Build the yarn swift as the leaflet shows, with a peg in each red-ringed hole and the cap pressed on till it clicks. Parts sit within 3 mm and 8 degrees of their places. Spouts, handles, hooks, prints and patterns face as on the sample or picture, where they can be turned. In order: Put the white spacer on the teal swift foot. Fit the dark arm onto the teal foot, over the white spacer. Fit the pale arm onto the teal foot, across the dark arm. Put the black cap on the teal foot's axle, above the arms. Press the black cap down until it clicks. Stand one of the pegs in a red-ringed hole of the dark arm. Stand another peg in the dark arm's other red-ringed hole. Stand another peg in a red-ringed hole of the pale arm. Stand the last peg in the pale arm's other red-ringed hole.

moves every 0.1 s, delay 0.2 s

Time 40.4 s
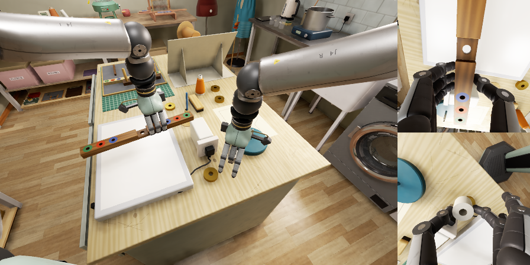C547 R534625341500600500461500408032t500473645i523578644m500523646r477578644e583514298 L462614364500600500455500589029t500525644i523478646m500478646r477478646e410522313 E508546

B533454504
B531457504
B528461503
B524465503
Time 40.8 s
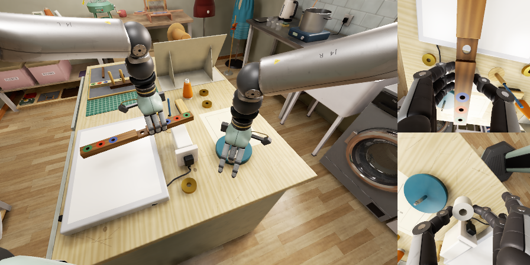C547 R534625341500600500461500408032t500473645i523578644m500523646r477578644e583514298 L462614364499600500455500589029t500525644i523478646m500478646r477478646e410522312 E508546

B521469503
B518475503
B515480502
B511485501
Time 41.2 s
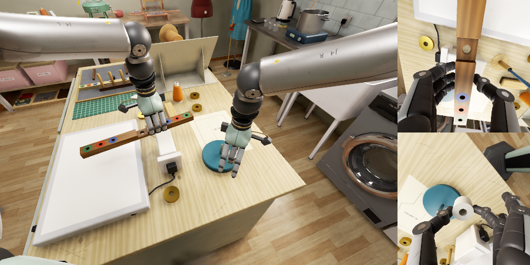C547 R534625341500600500461500408032t500473645i523578644m500523646r477578644e583514298 L462614364499600500455500589029t500525644i523478646m500478646r477478646e410521312 E508546

B507490501
hold
hold
hold
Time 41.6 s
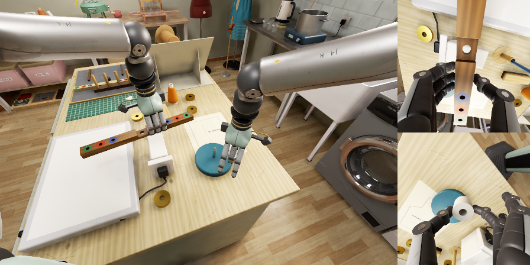C547 R534625341500600500461500408032t500473645i523578644m500523646r477578644e583514297 L462614364499600500455500589029t500525644i523478646m500478646r477478646e410521312 E508546

hold
hold
hold
Rt500517494i500499501m500477492r500499501
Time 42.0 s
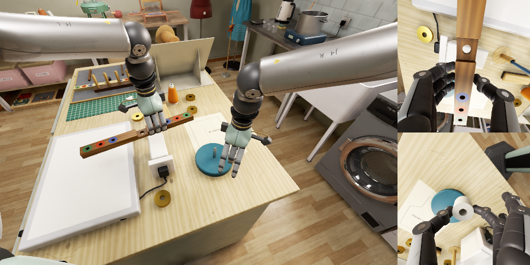C547 R534625342500600500461500408032t500473645i523578644m500523646r477578644e584514298 L462613364500600500455500589029t500525644i523478646m500478646r477478646e411522313 E508546

hold
hold
hold
R497502507500503500500
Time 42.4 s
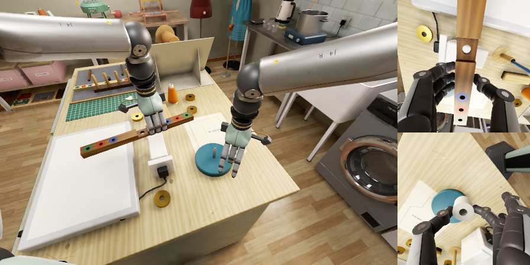C547 R534625341500600500461500408032t500474644i523578645m500524646r477578645e583514298 L462614364500600500455500589029t500525644i523478646m500478646r477478646e410522313 E508546

R495506518500506500500
R493508526500508500500
R492509529500509500500
R491510531501510500500
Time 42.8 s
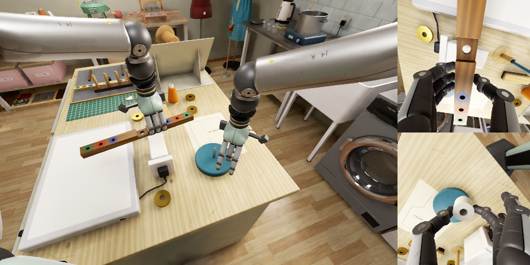C547 R533627346500600500457500410032t500474644i523577645m500524647r477577645e581517301 L462613365500600500455500589029t500525644i523478646m500478646r477478646e411522313 E508546

R490509532501510500500
R491508529501510500500e475526512
R493507523500508500500e477526510
R495506518500506500500
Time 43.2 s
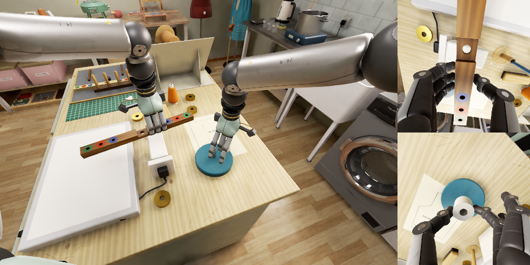C547 R528631360500600500444500417032t500474644i523577645m500524647r477577645e571525305 L462614364500600500455500589029t500525644i523478646m500478646r477478646e411522313 E508546

R496504514501505500500
R499502507501503500500
R501500501
R501499499
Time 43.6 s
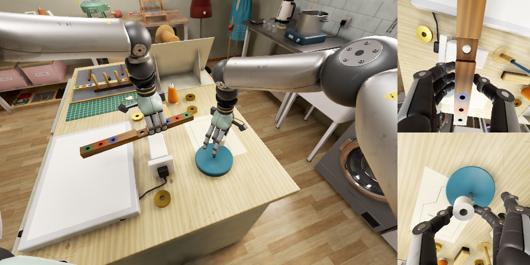C547 R526634369500600500436500423032t500474644i523577645m500524647r477577645e563533308 L462613364500600500455500589029t500525644i523478646m500478646r477478646e411521313 E508546

hold
hold
hold
hold
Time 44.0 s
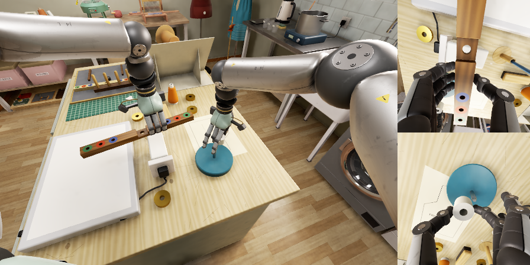C547 R525634370500600500435500424032t500474644i523577645m500524647r477577645e562533308 L462613364500600500455500589029t500525644i523478646m500478646r477478646e411521313 E508546

hold
Rt500516495m500475491
R501499497
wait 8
R495499492
R489501486499501501500
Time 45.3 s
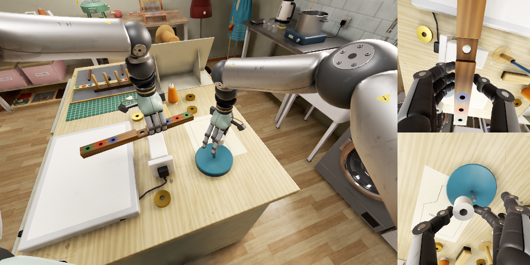C547 R525634370500600500435500424032t500474644i523577645m500524647r477577645e562533308 L462613364500600500455500589029t500525644i523478646m500478646r477478646e411521313 E508546

R489507486
R492513490
R496516493
R500515497
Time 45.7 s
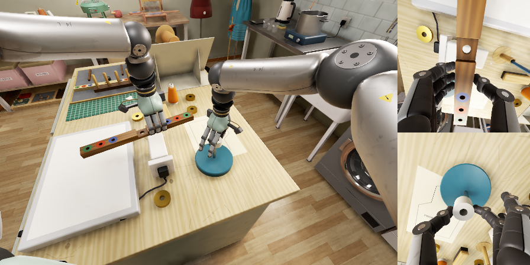C547 R522636366499600499435499424032t500474644i523577645m500524647r477577645e562534308 L462613364500600500455500589029t500525644i523478646m500478646r477478646e411521313 E508546

R501512499
R501509498
hold
R501500498
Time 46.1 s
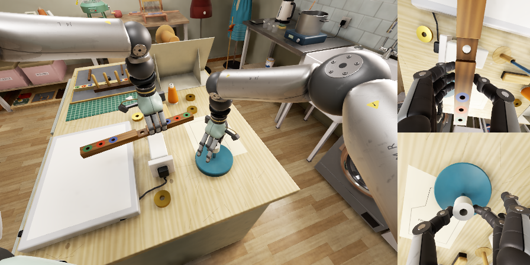C547 R520642365499600499435499424032t500474644i523577645m500524647r477577645e561538309 L462613364500600500455500589029t500525644i523478646m500478646r477478646e411521313 E508546

hold
hold
R501507498
R501515498
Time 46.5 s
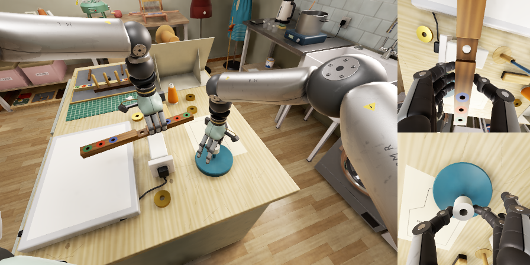C547 R520644365499600499435499424032t500474644i523577645m500524647r477577645e561539309 L462613364500600500455500589029t500525644i523478646m500478646r477478646e411521313 E508546

R501520498
R501522499e496523503
R501519498
R501513498
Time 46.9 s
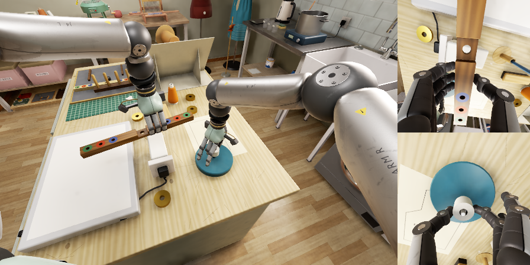C547 R520649365500600499435499424032t500474644i523577645m500524647r477577645e560543310 L462613364500600500455500589029t500525644i523478646m500478646r477478646e411521313 E508546

R501506498
R501501498
hold
hold
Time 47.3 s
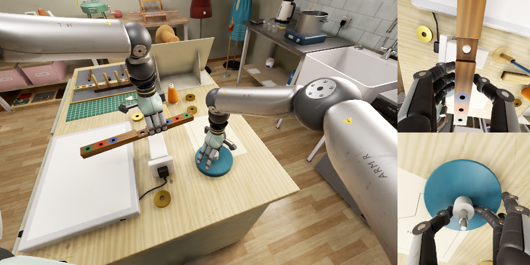C547 R520656365499600499435499424032t500474644i523577645m500524647r477577645e560549310 L462614364500600500455500589029t500525644i523478646m500478646r477478646e411522313 E508546

Rt500512497m500481494
Rt500504499m500493498
Rt500499500m500500501
Rm500501500
Rt500499500
Rt500499500m500500499
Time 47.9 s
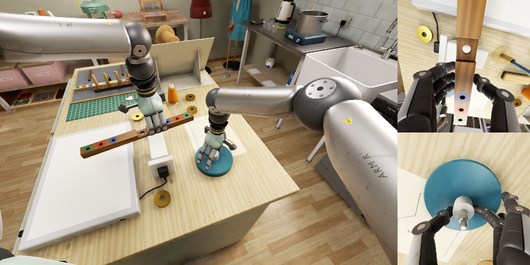C547 R520656365499600499435499424034t500473645i523577645m500525647r477577645e560549311 L462614364500600500455500589029t500525644i523478646m500478646r477478646e411522313 E508546

Rt500497500m500502500
Rt500493500i500508496m500508500r500508496
Ri500515492m500507500r500515492
Ri500516491m500505500r500516491
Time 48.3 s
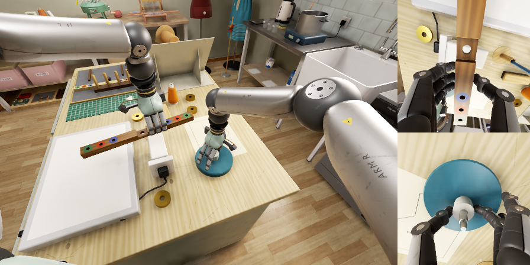C547 R520656365500600499435499424037t500471645i523577645m500526647r477577645e560549310 L462614364500600500455500589029t500525644i523478646m500478646r477478646e411522313 E508546

Rt500499501i500514490m500501500r500514490
Ri500511492r500511492
R502497498i500508493r500508493
R504488497i500505496r500505496
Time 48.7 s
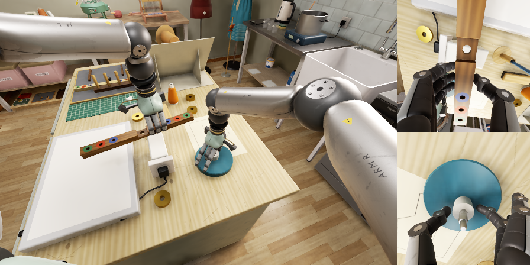C547 R520656365499600499435499424049t500466645i523593636m500533647r477594636e560549311 L462614364500600500455500589029t500525644i523478646m500478646r477478646e411522313 E508546

R508478495i500502498r500502498 L503499498500501500500
R520475490501501501500i500504496r500504496 L513501498500505500500
R531477484502501502500i500504497r500504497 L525504498500509501500
R542480480503501503500 L536506498500512501500
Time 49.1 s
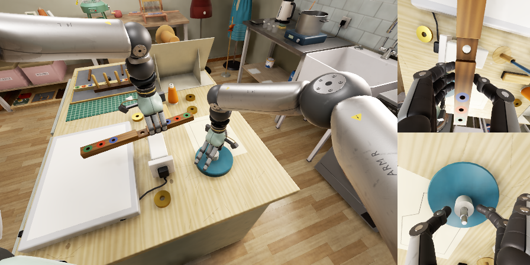C547 R522652364500600499435499424048t500466645i523600632m500532647r477600632e563545310 L463614364500600500455500589029t500525644i523478646m500478646r477478646e411522313 E508546

R547482479503502503500i500502498r500502498 L542507498500515500500
R548483478502502503500e552484480 L544508498501517500500
R547484477502502503500e550485476 L544508498501517500500
R546485477503502502500 L544509498500517500500
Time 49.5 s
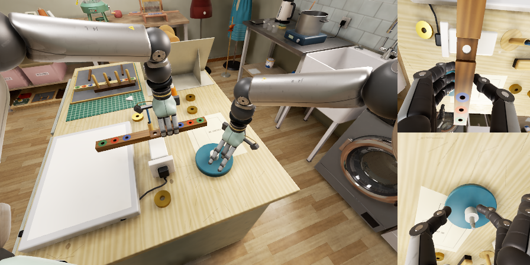C547 R538643357496600504433500426048t500466645i523603629m500532647r477603629e586536305 L476617364500600499472501596029t500525644i523478646m500478646r477478646e421523317 E508546

R545485477503502502500 L545508499500518500500
R547485477502502502500 L546509499500518500500
R548486478502502502500 L546509499501518500500e548505502
R547486478502502503500 L545510499501518500500
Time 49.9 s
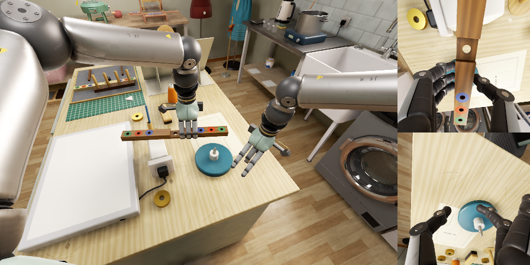C547 R558636348492599508431500428048t500466645i523603629m500532647r477603629e609530293 L496621364500600499498501600029t500525644i523478646m500478646r477478646e438524321 E508546

R545485478502501503500e540508458 L545509499501518500500
R542485479502501502500e534509459 L544511498501517500500
R537487481502502501500e525506464 L541513499501517500500
R530489485502502501500e519507470 L534515499500515500500
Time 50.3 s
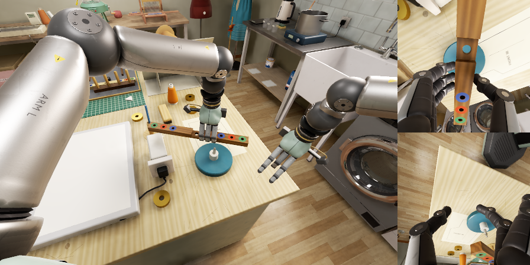C547 R576631340488599512429500430048t500466645i523603629m500532647r477603629e628531274 L514626364500600500522500597029t500525644i523478646m500478646r477478646e458527322 E508546

R523492488501501501500e516512476 L527516500500513500500
R512495493 L518516500501510500500
R503498497 L509514500501508499500e515519498
L502509499
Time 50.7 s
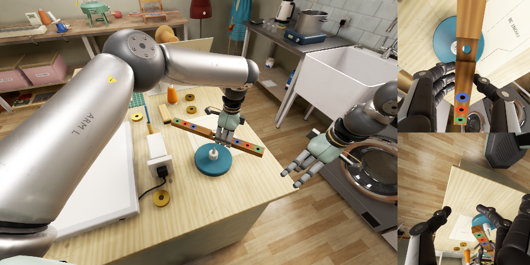C547 R592626332485598515427500431048t500466645i523603629m500532647r477603629e638535260 L532633364499600499547501588029t500525644i523478646m500478646r477478646e475534319 E508546

L498503499501501500500
L498499499
hold
hold
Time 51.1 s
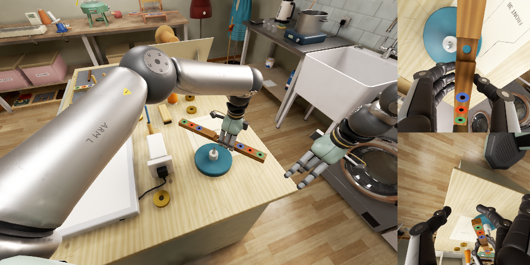C547 R593626331486598515427500431048t500466645i523603629m500532647r477603629e639535258 L536638364500600500554500584029t500525644i523478646m500478646r477478646e479539318 E508546

hold
hold
hold
R497498500 L496499498
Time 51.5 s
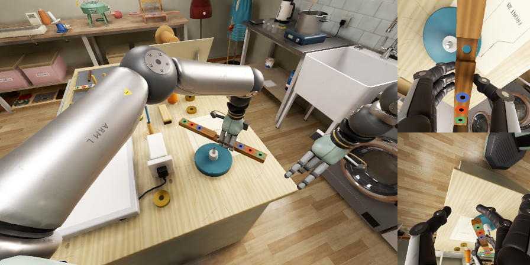C547 R594626332486598515427500431048t500466645i523603629m500532647r477603629e638535259 L536638364500600500554500584029t500525644i523478646m500478646r477478646e479539318 E508546

R496498500 L495499498
hold
R498499499
L498499498
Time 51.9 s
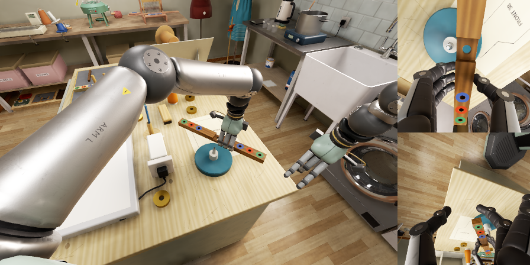C547 R593625332486598515427500431048t500466645i523603629m500532647r477603629e638535259 L535638364500600500554500584029t500525644i523478646m500478646r477478646e478539319 E508546

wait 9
L499498498
hold
hold
L495499489500500501500
L491500480499501502500
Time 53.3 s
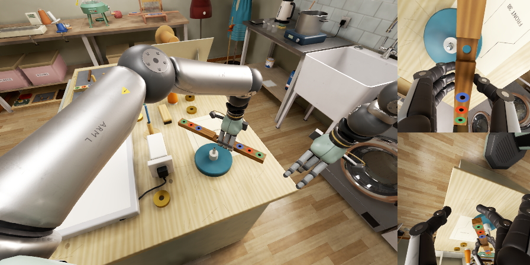C547 R593625332486598515427500431048t500466645i523603629m500532647r477603629e638535259 L535638364500600500554500584029t500525644i523478646m500478646r477478646e478538319 E508546

L489504478
L491508481
R498499499 L494513488499500501500
L497515495
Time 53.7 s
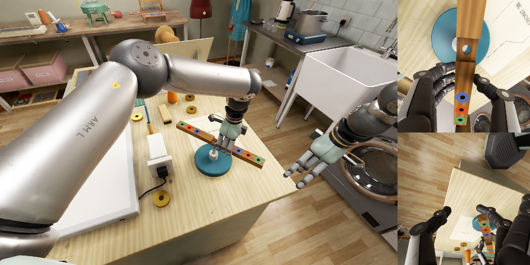C547 R593626332486598515427500431048t500466645i523603629m500532647r477603629e638535259 L532639358498600500555501584029t500525644i523478646m500478646r477478646e473537320 E508546

L499513499
L499510499
L498505498
hold
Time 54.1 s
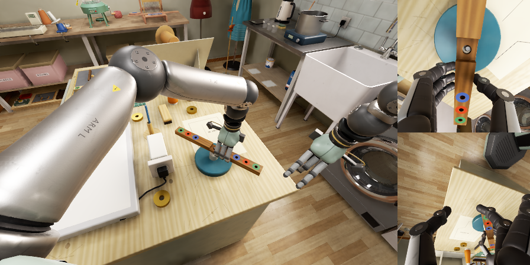C547 R593626332486598515427500431048t500466645i523603629m500532647r477603629e638535259 L532645355497600499554503584029t500525644i523478646m500478646r477478646e473540321 E508546

hold
hold
hold
hold
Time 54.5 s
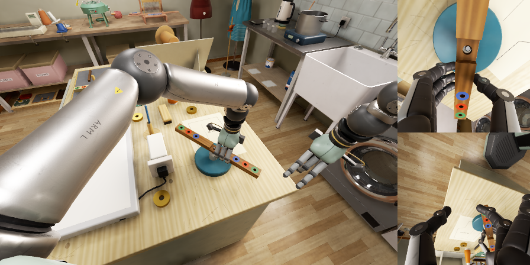C547 R593626332486598515427500431048t500466645i523603629m500532647r477603629e638535259 L532646356497600499555502584029t500525644i523478645m500478646r477478646e474541321 E508546

L498494499
L499487500
L502485506
L506486512
L509491514
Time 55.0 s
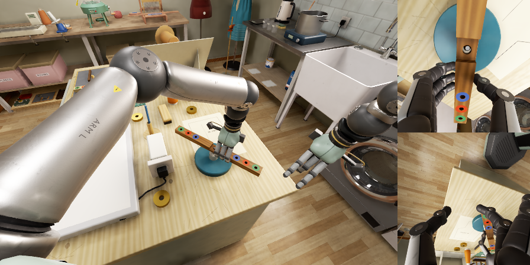C547 R593626332486598515427500431048t500466645i523603629m500532647r477603629e638535259 L532644356497600499555503584029t500525644i523478646m500478646r477478646e473539321 E508546

L508496513501500500500
L504499508e513513496
L500499503
hold
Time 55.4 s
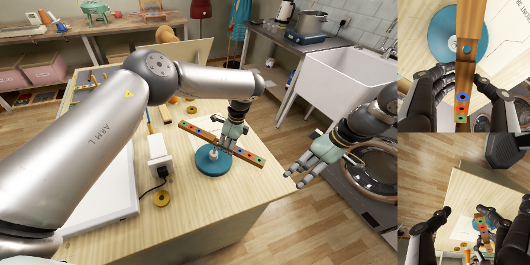C547 R593625332486598515427500431048t500466645i523603629m500532647r477603629e638535259 L535641361497600499554503584029t500525644i523478646m500478646r477478646e480540318 E508546

L498498498
hold
hold
hold
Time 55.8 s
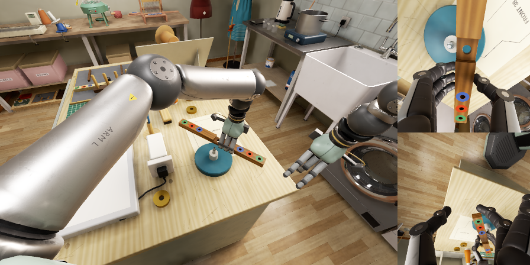C547 R593625332486598515427500431048t500466645i523603629m500532647r477603629e638535259 L536641363497600499554502584029t500525644i523478646m500478646r477478646e481542318 E508546

hold
hold
hold
hold
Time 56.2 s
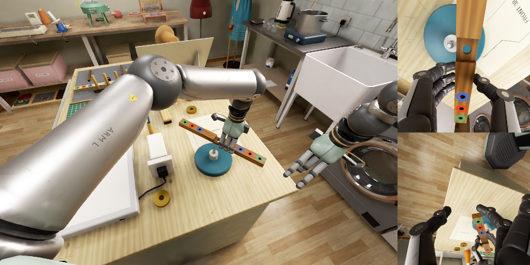C547 R593625332486598515427500431048t500466645i523603629m500532647r477603629e638535259 L536641363497600499554502584029t500525644i523478646m500478646r477478646e481542318 E508546

L493499491500500499500
L488499484499500498500
L486500482499500498500
L487502484500500498500
L492507489500500499500
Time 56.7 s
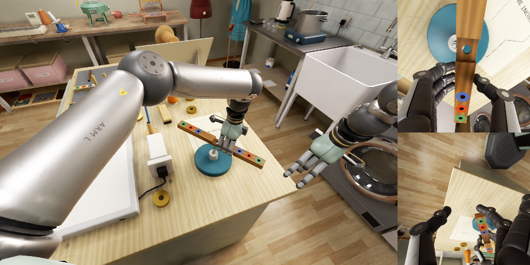C547 R593625332486598515427500431048t500466645i523603629m500532647r477603629e638535259 L534641360499600498554502584029t500525644i523478646m500478646r477478646e474541320 E508546

L497510495
L500510498
L500508499
L498504499
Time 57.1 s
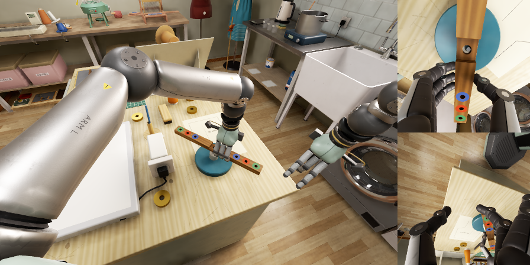C547 R593625332486598515427500431048t500466645i523603629m500532647r477603629e639535259 L531644355501600498554501584029t500525644i523478646m500478646r477478646e469541323 E508546

L497502499
hold
hold
hold
